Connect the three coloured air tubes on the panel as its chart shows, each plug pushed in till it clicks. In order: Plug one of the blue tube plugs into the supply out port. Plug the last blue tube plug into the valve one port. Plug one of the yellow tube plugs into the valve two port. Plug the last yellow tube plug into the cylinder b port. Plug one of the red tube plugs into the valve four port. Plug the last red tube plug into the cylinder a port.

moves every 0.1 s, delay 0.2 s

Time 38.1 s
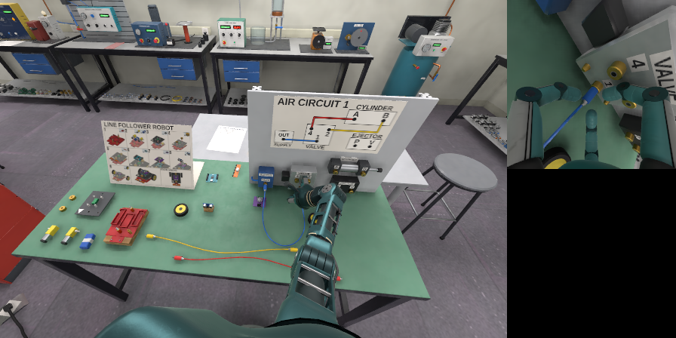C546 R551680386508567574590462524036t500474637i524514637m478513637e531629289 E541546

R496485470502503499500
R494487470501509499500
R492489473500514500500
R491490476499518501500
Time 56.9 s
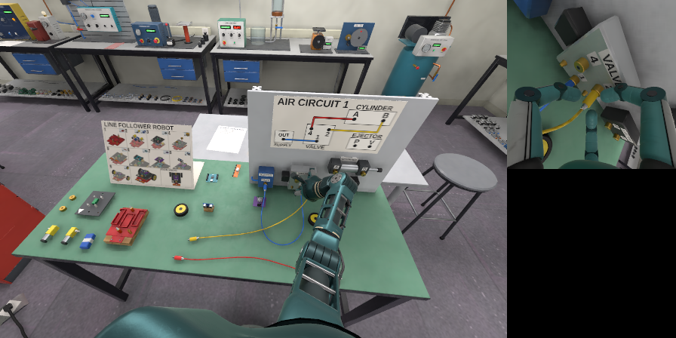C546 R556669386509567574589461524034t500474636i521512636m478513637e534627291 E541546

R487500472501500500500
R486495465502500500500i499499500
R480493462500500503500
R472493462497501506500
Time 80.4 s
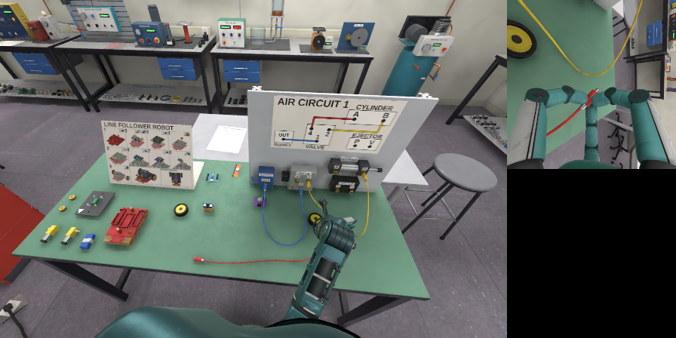C546 R575664331570565529567454442010t500484637i508505635m488507637e515650255 E541546

R469501520498481495500m509492492
R469500520498480496500t500506496m508493493
R470501521497480496500m508493492
R472502524497481496500t500507495m509492492
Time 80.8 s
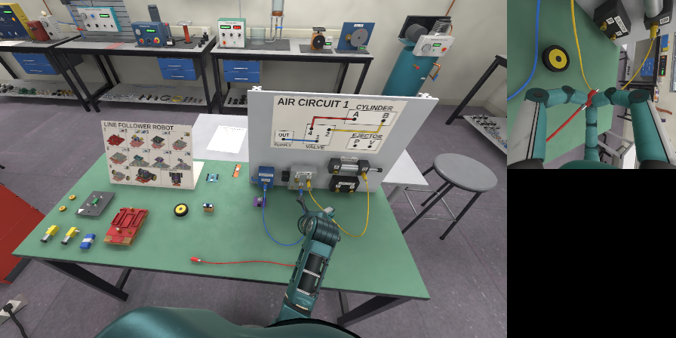C546 R562665341564561545576447464010t500484637i508505635m488507637e513650255 E541546

R475502528497481496500m509493492
R478503531497481496500m509492491
R481504533496480495500t500506495m508493492
R486506535496480496500t500506496m508493493
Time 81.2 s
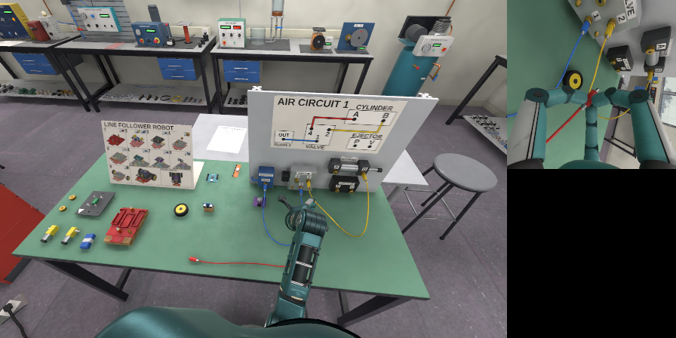C546 R550665351554560559580441488010t500484637i508505635m488507637e512649260 E541546

R490506537496481496500t500507495m509493492
R494506537496484497500m509493492
R497505534496488498500m509492492
R500504527497493499500t500508494i499499500m510492490
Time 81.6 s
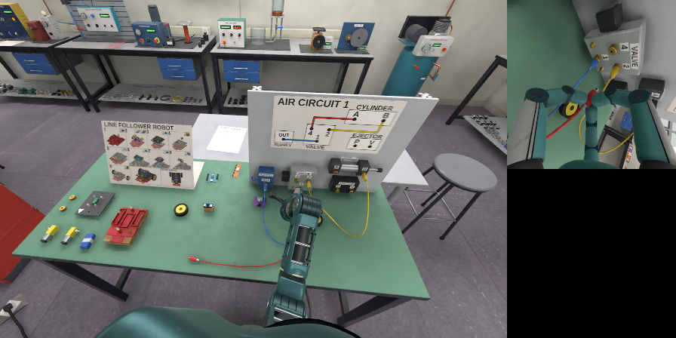C546 R543667366539561569575436513010t500484637i508505635m488507637e515645270 E541546

R501503520498496500500m510491490
R501502510t500507495i500500501m509492491
Rt500506496m508493493
R500500499m508493493
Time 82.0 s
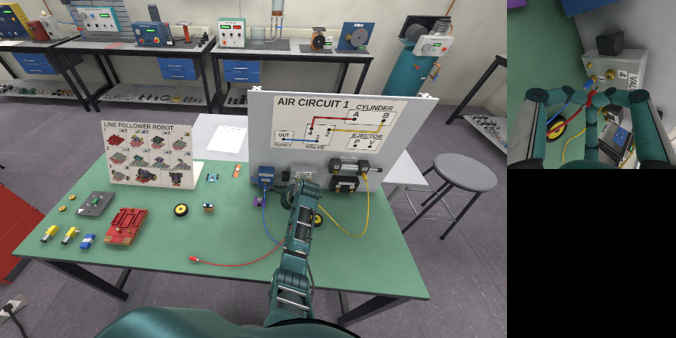C546 R543669378532563571572435525010t500484636i508505635m488507637e518639281 E541546

Rm508493493
R500500501m508493492
R501499505m508493492
R502498510m508493492
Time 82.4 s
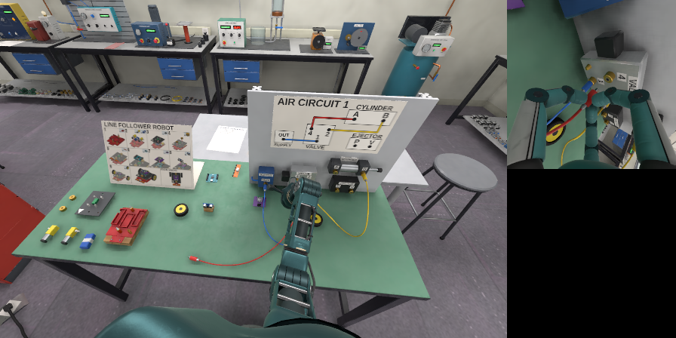C546 R543669379532563571572435526010t500484637i508505636m488507637e518639282 E541546

R503497513m508493493
R503498513m508493493
R502499511m508493493
R501500508m508493493
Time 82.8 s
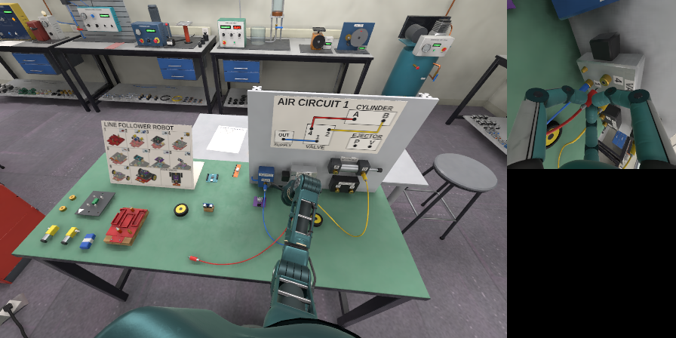C546 R543669382532563571572435526010t500484637i508505636m488507637e519637285 E541546

R500499506m508493493
R500499505m508493493
R500499505m508493493
R500500505t500507495m509492492
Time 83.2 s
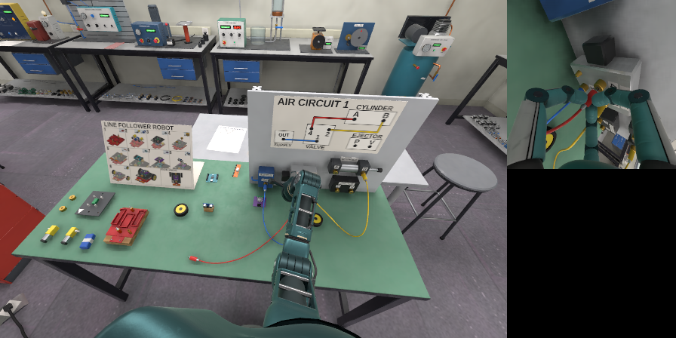C546 R544669386532563571572435526010t500484637i508505636m488507637e519634288 E541546

R500500505t500508495i499499500m510492491
R500499506t500508494i498499499m510492490
Rm510491490
Ri499499500m510491491
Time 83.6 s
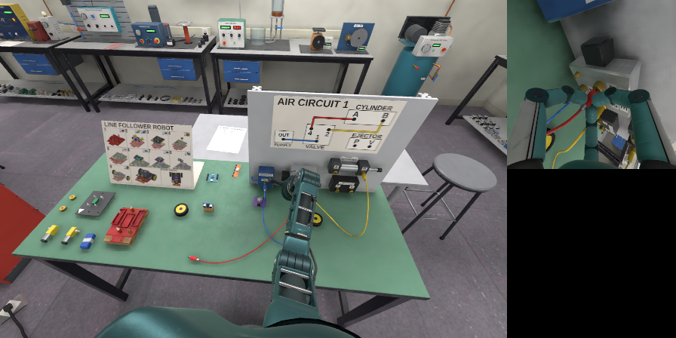C546 R544669387532564570572435526010t500484637i508505635m488507637e520633290 E541546

Rm510491491
Rm510491491
Rm510491491
Rm510491491
Rt500509494m511491490
